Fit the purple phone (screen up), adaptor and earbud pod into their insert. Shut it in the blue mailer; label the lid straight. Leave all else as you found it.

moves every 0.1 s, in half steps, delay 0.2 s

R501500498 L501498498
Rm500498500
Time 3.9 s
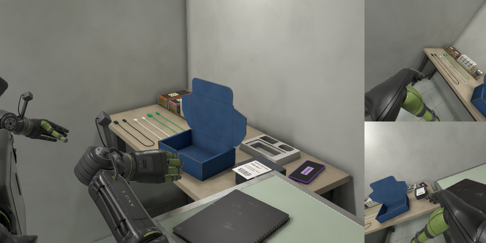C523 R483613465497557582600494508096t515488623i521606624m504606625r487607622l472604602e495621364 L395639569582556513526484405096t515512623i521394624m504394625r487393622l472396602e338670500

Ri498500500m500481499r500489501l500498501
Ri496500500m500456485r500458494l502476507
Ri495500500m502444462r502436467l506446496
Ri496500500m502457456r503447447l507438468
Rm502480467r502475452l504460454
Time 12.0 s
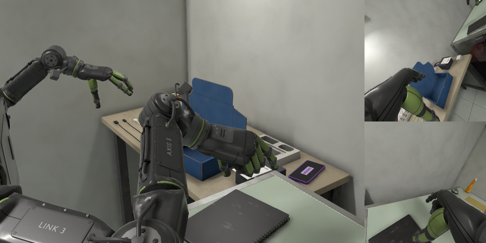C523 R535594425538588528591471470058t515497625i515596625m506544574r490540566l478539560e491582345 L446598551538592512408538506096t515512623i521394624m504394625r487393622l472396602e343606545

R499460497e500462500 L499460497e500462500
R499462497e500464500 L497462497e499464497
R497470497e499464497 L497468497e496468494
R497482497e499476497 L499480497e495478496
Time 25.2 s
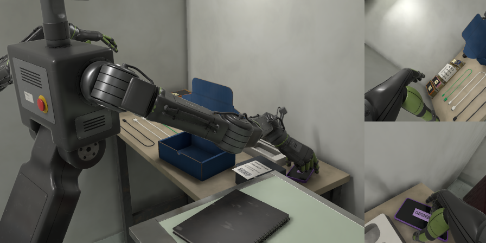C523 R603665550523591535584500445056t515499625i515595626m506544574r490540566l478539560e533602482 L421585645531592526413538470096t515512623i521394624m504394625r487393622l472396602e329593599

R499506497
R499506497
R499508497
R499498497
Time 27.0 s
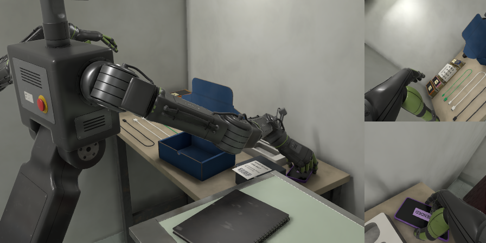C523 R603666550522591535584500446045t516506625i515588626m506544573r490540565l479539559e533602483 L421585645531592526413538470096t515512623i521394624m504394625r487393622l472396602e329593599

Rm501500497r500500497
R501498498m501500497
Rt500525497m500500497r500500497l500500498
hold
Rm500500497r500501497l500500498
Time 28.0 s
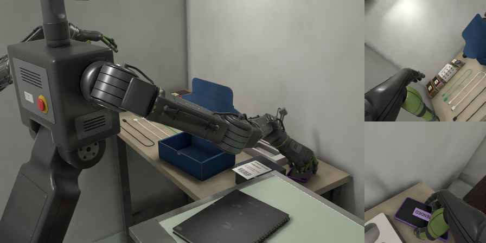C523 R603666550522591535584500445043t516507625i515587625m507544565r491541557l479539553e533602483 L421585645531592526413538470096t515512623i521394624m504394625r487393622l472396602e329593599

R491422507502472496500t503524496i502477497r500501499l500501499
R482424523502466496500t503523496i501478497
R476442538501464498500t504522497i501480498r500502499l500501499
R473462545501464498500t503520497i501482498e509480499
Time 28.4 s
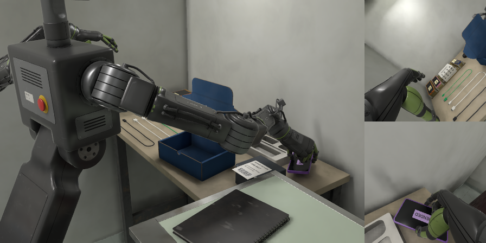C523 R602655550518591538591499459038t514511625i516582625m507545563r490542557l478541552e536598474 L421585645531592526413538470096t515512623i521394624m504394625r487393622l472396602e329593599

R473474545499466497500t503518498i501484499
R472484543498466499500t502516498i501486499
R473490541500464500500t502515499i500487499
R473496534500464500500i501487499
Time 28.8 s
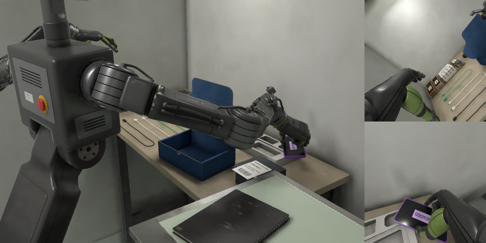C523 R597646560509591541599497484038t515511625i515583625m507545563r490543556l478542551e538594473 L421585645531592526413538470096t515512623i521394624m504394625r487393622l472396602e329593599

R474498532499466502500
R474502532499466502500t502516498i501486499
R474506532499464502500t502519497i501483498
R474510532499464502500t502521497i501481498
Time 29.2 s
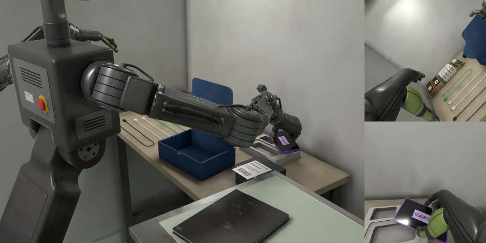C523 R590646568498591541599498511038t515511625i515583626m507545563r490543556l478542551e538593474 L421585645531592526413538470096t515512623i521394624m504394625r487393622l472396602e329593599

R474510532499466502500t502520497
R469516533499466502500t502519498i501483498
R469520533499466502500t502518498i501484498
R473524528500472500500t502517498i502485499
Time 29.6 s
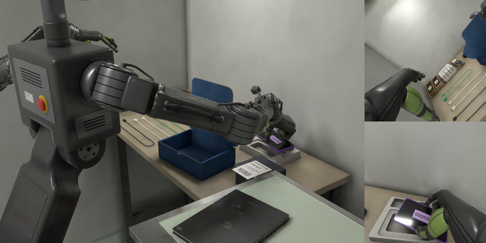C523 R584649576486591538593500537038t515511625i515583626m507545563r490543556l478542551e538593478 L421585645531592526413538470096t515512623i521394624m504394625r487393622l472396602e329593599

R482522518500482500500t502516498i502486499
R488514508500490500500t502515498e498502516
hold
hold
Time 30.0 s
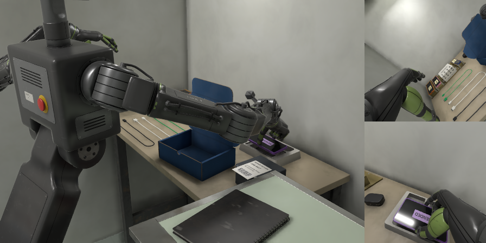C523 R578654582477592533584501555038t515511625i515583626m507545563r490543556l478542551e536596484 L421585645531592526413538470096t515512623i521394624m504394625r487393622l472396602e329593599

Rt502517498
hold
hold
R501498498
R501502498497502501500
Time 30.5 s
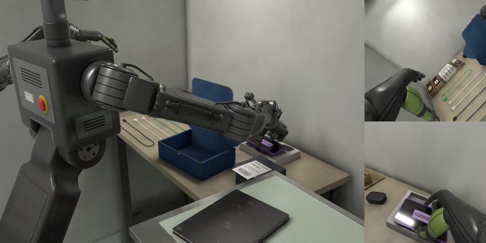C523 R578655582477592533583500556038t515511625i515583626m507545563r490543556l478542551e536595484 L421585645531592526413538470096t515512623i521394624m504394625r487393622l472396602e329593599

R498506499496504500500
R498508499494504500500
R500508500494504500500
R500506500496502500500
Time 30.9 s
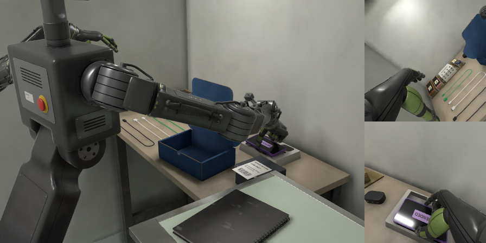C523 R578656583477592532583502555038t515511625i515583626m507545563r490543556l478542551e536595486 L421585645531592526413538470096t515512623i521394624m504394625r487393622l472396602e329593599

R498506499497502501500
R499506497
R500506496
R500508496
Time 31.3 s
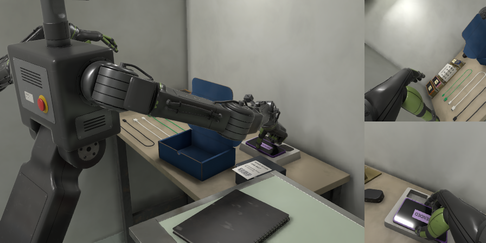C523 R578659583478593529585504553038t515511625i515583626m507545563r490543556l478542551e535596488 L421585645531592526413538470096t515512623i521394624m504394625r487393622l472396602e329593599

R499496497
hold
hold
hold
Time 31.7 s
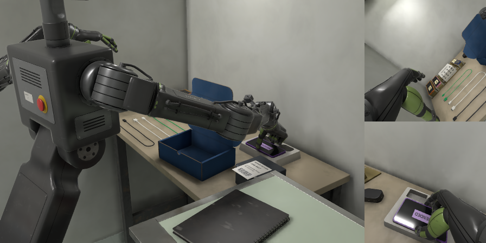C523 R578659583478593529585504553038t516511625i516583626m507545563r490543556l478542551e535596488 L421585645531592526413538470096t515512623i521394624m504394625r487393622l472396602e329593599

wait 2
Rt501510499i500491499
Rt500502500i500498500
Rt500498500i500502500
Rt500496500i500504500
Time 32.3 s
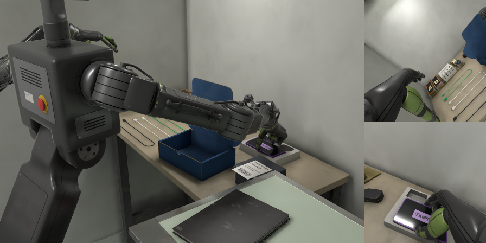C523 R578659583478593529585504553038t515511625i516583626m507545563r490543556l478542551e535596488 L421585645531592526413538470096t515512623i521394624m504394625r487393622l472396602e329593599

Rt500491500i500509500m500500502r500499501l500499501
Rt500490500i500509500m500499505r500499502
Rt500493500m500500506r500498506l501498505
Rm500500506r500499504l501499504
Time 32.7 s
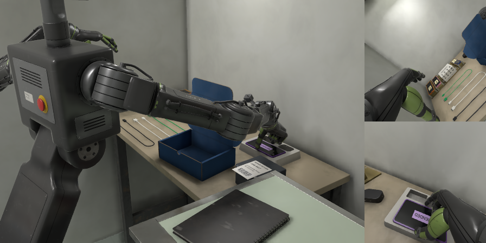C523 R578659583478593529585504553044t515507625i515587626m506545563r490543556l478541551e535596488 L421585645531592526413538470096t515512623i521394624m504394625r487393622l472396602e329593599

Rm500500506r500498507
Rm500499505l500500505
Rr500499504
Rr500500502
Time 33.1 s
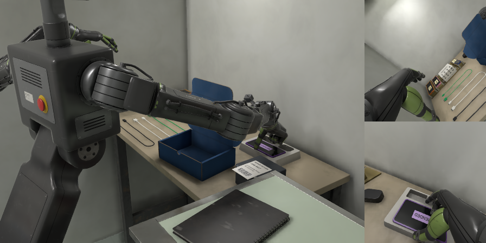C523 R578659583478593529585504553054t515500625i515593626m506544571r490541561l478540555e535596488 L421585645531592526413538470096t515512623i521394624m504394625r487393622l472396602e329593599

R499494497
R500482496
R502472494
R502470494
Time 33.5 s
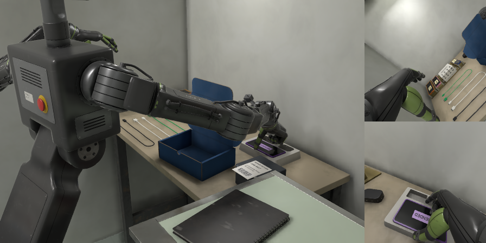C523 R578658583478593529585504553054t515500625i515593626m506543574r490540566l478540559e535596488 L421585645531592526413538470096t515512623i521394624m504394625r487393622l472396602e329593599

R502476496
R499486497
R499494497
hold
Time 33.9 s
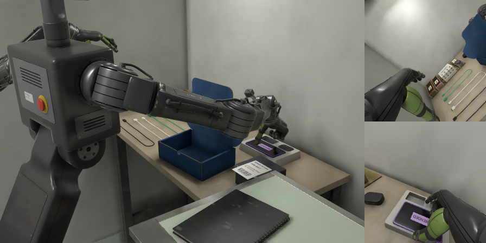C523 R578653582478593529585504553054t515500625i515593626m506543574r490540566l478540560e536594486 L421585645531592526413538470096t515512623i521394624m504394625r487393622l472396602e329593599

hold
R505490483t500509500i500491500
R509482463501500498500t500511500i500489500
R512472440500500496500t500511500i500489500
R509464424499500493500t500510500i500495500
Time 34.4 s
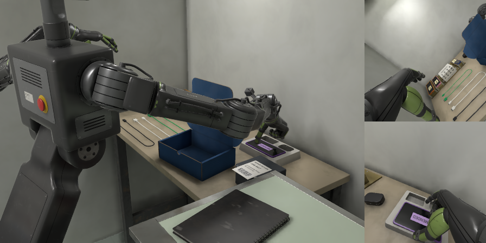C523 R579652581478593529585504553051t515501625i515591626m506543574r490540566l478540560e537593485 L421585645531592526413538470096t515512623i521394624m504394625r487393622l472396602e329593599

R505456414498502488500t500503500i500496500
R498456410497502486500t500502500i500496500
R485460410497502486500t500502500e496468403
R474464410498502484500t500499500i500499500
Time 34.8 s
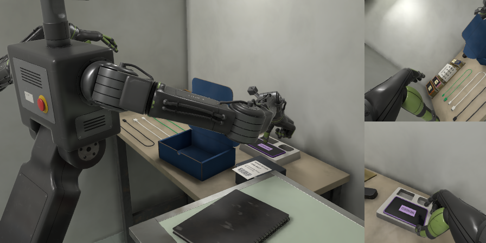C523 R581645566484595528585499552033t515514625i515581626m506543574r490540566l478540560e539589469 L421585645531592526413538470096t515512623i521394624m504394625r487393622l472396602e329593599

R463470411496502483500t500506499i500493499l501500499
R453478414493502486500t500502500i500499500l501499500
R446486415490500487500t500506499i500494499
R445492417487498488500t500499500i500503500
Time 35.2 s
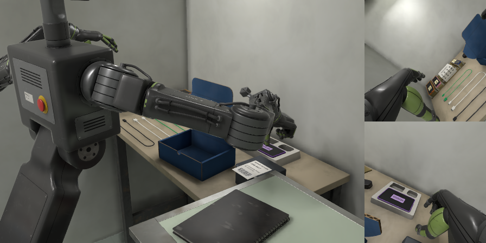C523 R578638549495596527586491551032t515514625i515578626m506543574r490540566l478540560e537583447 L421585645531592526413538470096t515512623i521394624m504394625r487393622l472396602e329593599

R445496417484498491500
R445500417481496494500
R445506417480494496500
R445512417480492496500
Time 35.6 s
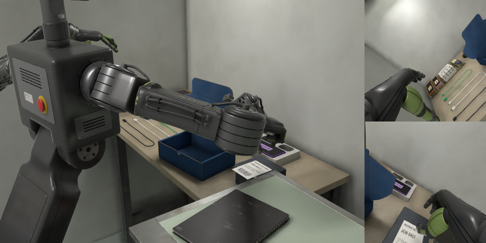C523 R566636528505598518585486552027t515517624i515576625m506543574r490540566l479539560e530577431 L421585645531592526413538470096t515512623i521394624m504394625r487393622l472396602e329593599

R446518420480492496500
R449524423482494497500
R455538430484496498500
R461548441486496497500
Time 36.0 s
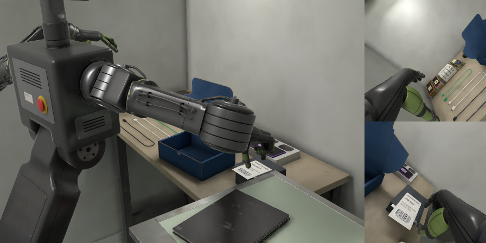C523 R554638509509600504581491557029t515516624i515577625m506543574r490540566l479539560e523570420 L421585645531592526413538470096t515512623i521394624m504394625r487393622l472396602e329593599

R475548462492496499500
R488540482496498500500
R496524494
hold
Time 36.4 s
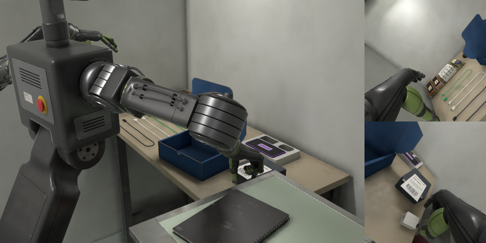C523 R546648497511599495579494561029t515516624i515577625m506543574r490540566l479539560e519566416 L421585645531592526413538470096t515512623i521394624m504394625r487393622l472396602e329593599

hold
R500498500
hold
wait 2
R501498503
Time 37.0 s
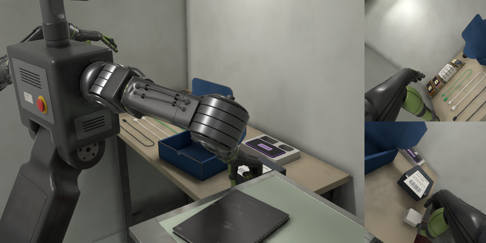C523 R545651496511599494579495561029t515516624i515577625m506543574r490540566l479539560e519567416 L421585645531592526413538470096t515512623i521394624m504394625r487393622l472396602e329593599

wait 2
R501500498
hold
R499508497
R498520499
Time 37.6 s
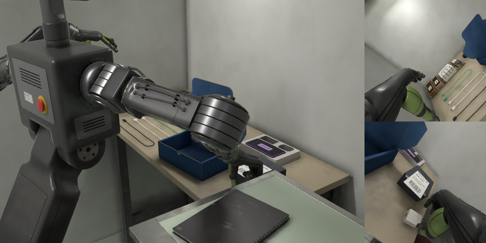C523 R546651496511599494579495561029t515516624i515577625m506543574r490540566l479539560e520567416 L421585645531592526413538470096t515512623i521394624m504394625r487393622l472396602e329593599

R500532500
R500536500501498498500
R500534500
R500526500
